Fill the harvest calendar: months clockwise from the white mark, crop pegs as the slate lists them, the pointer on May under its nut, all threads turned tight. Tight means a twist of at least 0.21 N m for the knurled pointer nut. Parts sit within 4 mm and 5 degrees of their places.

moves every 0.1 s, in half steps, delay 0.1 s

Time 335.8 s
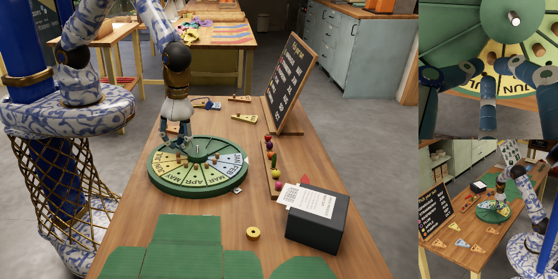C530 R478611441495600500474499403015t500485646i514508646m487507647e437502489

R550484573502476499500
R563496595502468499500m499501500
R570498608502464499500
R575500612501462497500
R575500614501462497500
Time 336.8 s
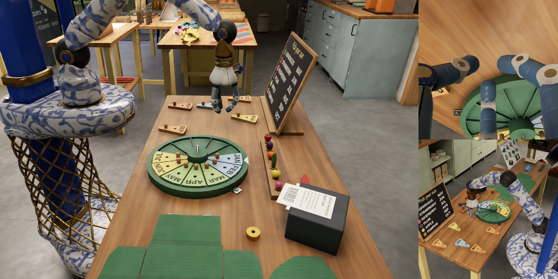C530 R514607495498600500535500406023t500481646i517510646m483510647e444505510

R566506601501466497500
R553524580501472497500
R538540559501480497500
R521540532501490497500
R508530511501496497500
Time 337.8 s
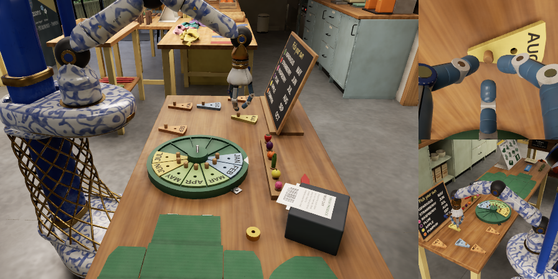C530 R529617517500600500558500419023t500481646i517510646m483510647e455519518

R500526500t500502500i498499500m502499500
R500530500t500504500i496498500m504497500
R500524500
R500516500t500504500i496498500m504497500
R500510500t500504500i496498500m505498500
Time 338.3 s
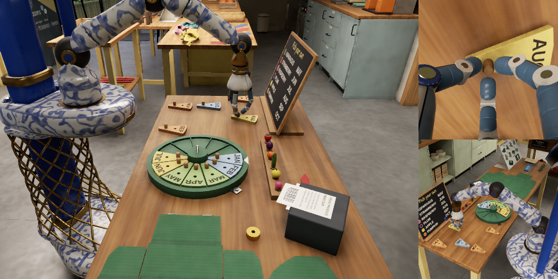C530 R529623517500600500558500418015t500484646i514508646m486508647e457521519

R500506500500502500500t500504500i496498500m505498500
Rt500504500i496498500m505497500
Rt500503499i496497498m505497497
Rt500508496i489493493m512493492
Rt500513492i483489488m518489487
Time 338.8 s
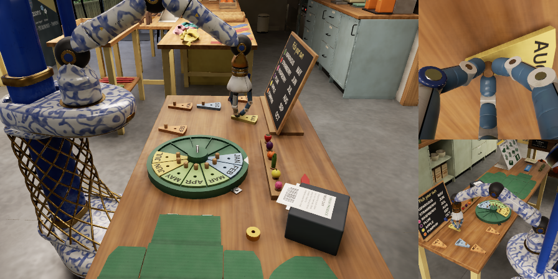C530 R529624517500600500557500418009t500487647i511506647m489506647e457522519

Rt500514492i482490488m518489487
R499496498m518490488
R498482496500498500500
R495464494500492500500t500513493
R485440481500478500500
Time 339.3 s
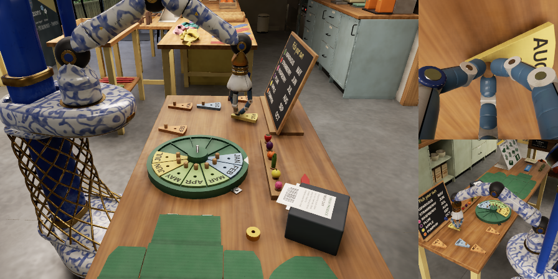C530 R529621517500600500558500419007t500488646i510506646m490506646e457521518

R474424464501460502500
R462434445502440504500
R452456430502422504500
R447478424502412504500
R444492419502408504500
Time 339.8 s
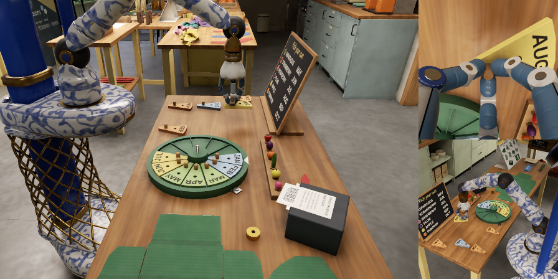C530 R519606504499600501591501458006t500488646i510506646m491506646e448509510

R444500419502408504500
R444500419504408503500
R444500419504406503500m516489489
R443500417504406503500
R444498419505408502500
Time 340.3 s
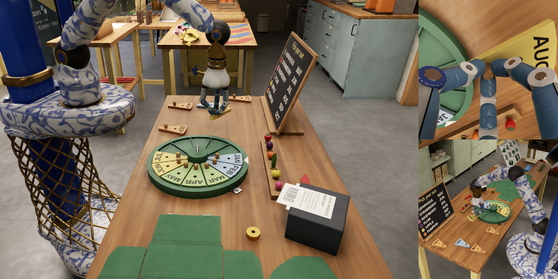C530 R504606482496600503590502543006t500488646i510506646m490505646e438502494

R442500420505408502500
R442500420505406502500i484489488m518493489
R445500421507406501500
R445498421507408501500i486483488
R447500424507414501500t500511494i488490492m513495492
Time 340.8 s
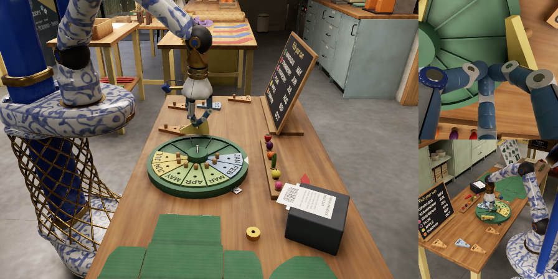C530 R489606460494600505526497597000t500491645i505505643m495500643e428500479

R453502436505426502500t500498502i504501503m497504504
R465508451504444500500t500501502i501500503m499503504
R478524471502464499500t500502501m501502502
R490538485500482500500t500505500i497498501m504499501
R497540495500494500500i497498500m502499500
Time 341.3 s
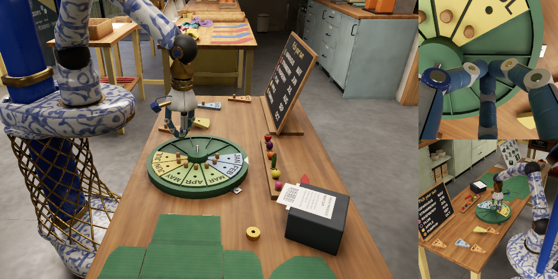C530 R479610447492600505473493596001t500491647i507504647m493504647e421502469

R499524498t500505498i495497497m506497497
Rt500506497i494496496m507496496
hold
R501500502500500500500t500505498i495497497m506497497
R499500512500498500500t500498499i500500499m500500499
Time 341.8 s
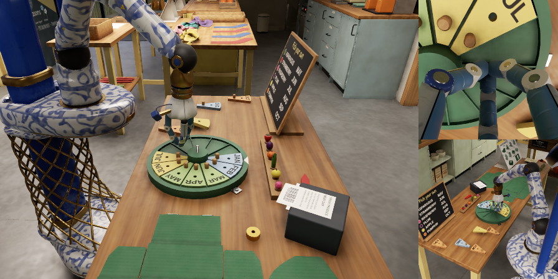C530 R479614447492600505472493596000t500493647i507504647m494503647e423504467

R498500526t500487500i511506500m489506500
R498498553498496496500t500484500i517510500m482510500
R498498578500492496500t500483500i516509500m483510500
R497498603500490496500
R498500616497488495500i505503500
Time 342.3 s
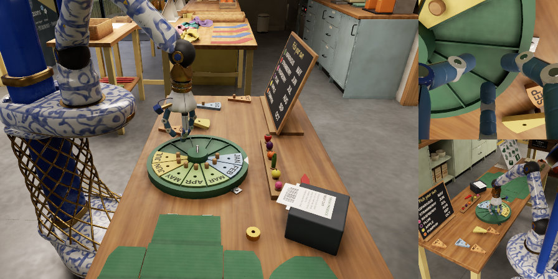C530 R478614460494600504467494594035t500474647i522513647m478512647e422500472

R498500625497488495500t500498500
R496498626499488494500
R496498617500488496500
R495500607498488496500
R499500584498492496500
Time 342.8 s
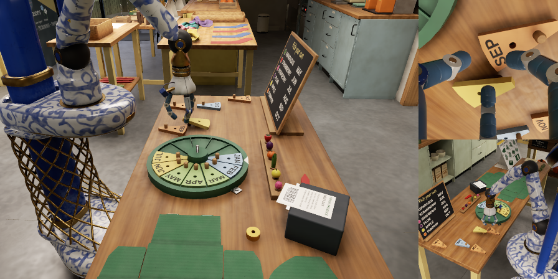C530 R477614492498600501457499590042t500471647i525514647m475514647e422493487

R499502559501494497500
R498508530
R499512512
R502508504
hold
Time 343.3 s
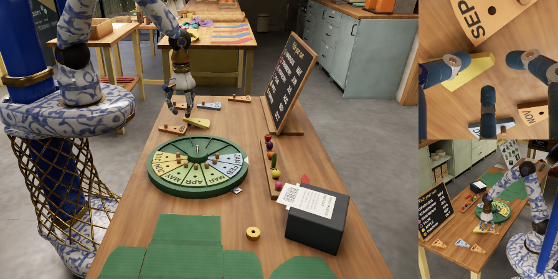C530 R477616504500600500453500588042t500471647i525514647m475514647e424493492

R500500500
hold
R500502500
R500510500
R500520500
R500524500
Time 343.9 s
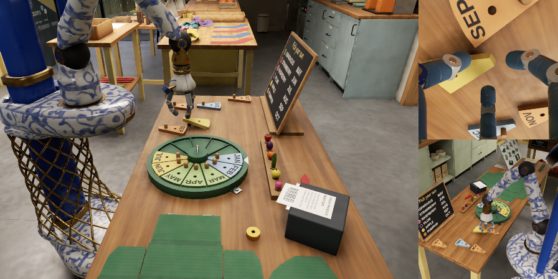C530 R477618504500600500453500588042t500471647i525514647m475514647e425493492

R500524500
R498520501
R500516500
R499510498499502498500
R500506500t500504500i498499500m503499500
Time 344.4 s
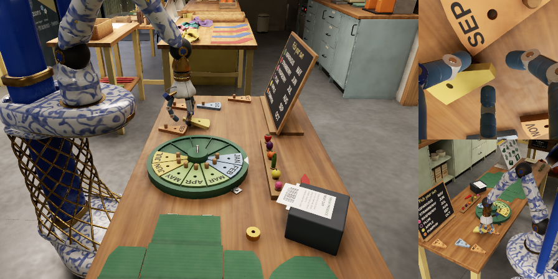C530 R477623504500600500453500589042t500471647i525514647m475514647e429496491

R500504500t500509500i493496500m508496500
R500502500t500512500i490494500m511494500
Rt500503499i497498499m503498499
Rt500503498i496498498m504497498
Rt500503498
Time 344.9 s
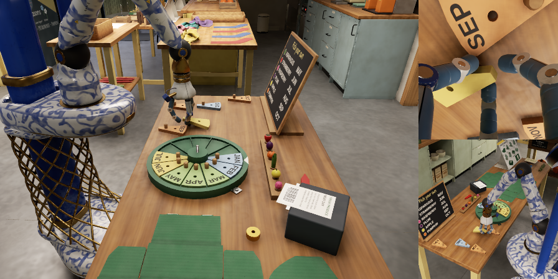C530 R477624504500600500454500589026t500479647i518510646m482511647e429496492

Rt500505499i496498499m505496498
hold
hold
hold
R501498502
R502496508
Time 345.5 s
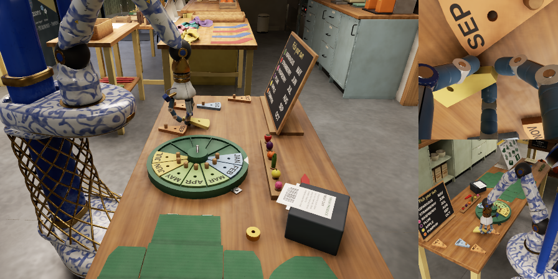C530 R477624504500600500454500589021t500481647i514508645m483511646e429496492

R503494514
R505496522
R507498526
R508500528t500503499m501497499
R507500526
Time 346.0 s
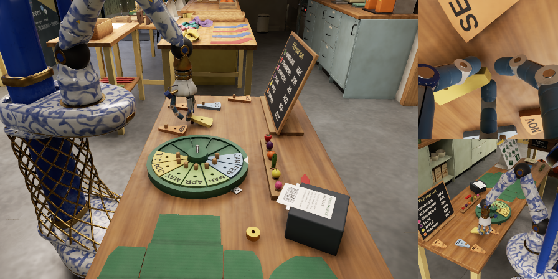C530 R479623509500600500454500589018t500482646i514508645m485510646e430496494

R505502522
R503504519t500502499m502498499
Rt500501500m501499500
R502502504t500499500m500501500
Rt500498500i501501500m499501500
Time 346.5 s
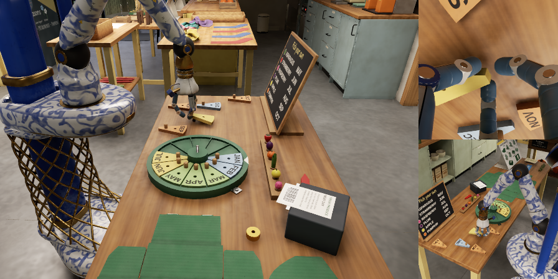C530 R480624513500600500454500589019t500483646i514508645m484510646e432497496

R500500500t500497500i502501500m498501500
Rt500497500i503502500m497501500
Rt500494500i505503501m495502500
Ri505503501
Rt500496500i505502501
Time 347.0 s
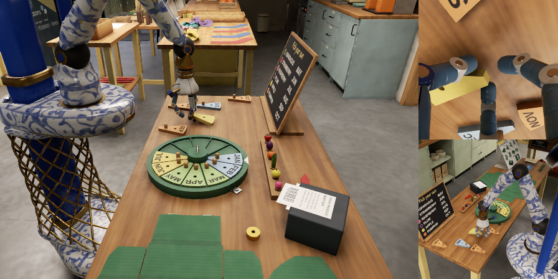C530 R480624513500600500454500589028t500477646i518511645m480512646e432497496

Ri503502501
Ri502501501
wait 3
Rt500497500i503502500m497502500
R500494500
R500490500
R500484500
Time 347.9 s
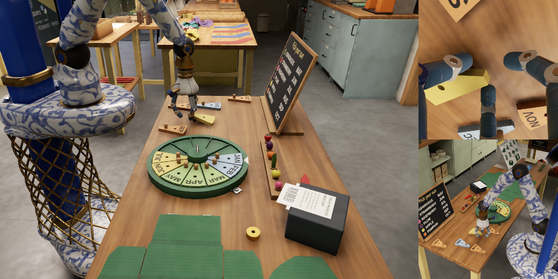C530 R480623513500600500454500589039t500472646i524514646m476514646e432497496

R500480500
R500486500
hold
hold
hold
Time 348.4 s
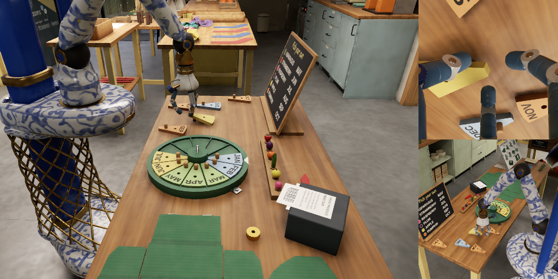C530 R480620513501600500454500589041t500472646i525514647m475514646e430495496

hold
hold
R498500501
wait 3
R501502502501514502500
R501506502501526502500
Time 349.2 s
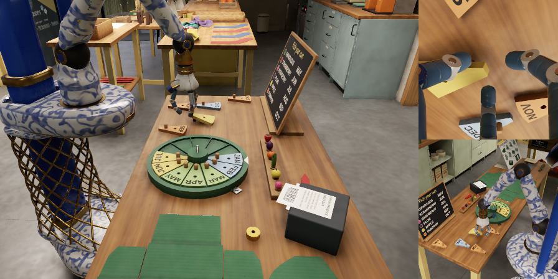C530 R479620514500600500455500589041t500472646i525514647m475514646e430495496

R501516502500520500500
R500522500
R498524501
R498522501
R500516500
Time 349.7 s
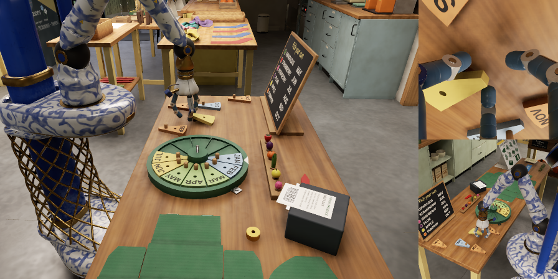C530 R479625514500600500466500594041t500472646i525514647m475514646e433497497

R500512500t500502500i498499500m501499500
R500506500t500507500i493496500m506496500
Rt500511500i490494500m509495500
Rt500511500i490494500m510495500
Rt500501500i498498499m502499500
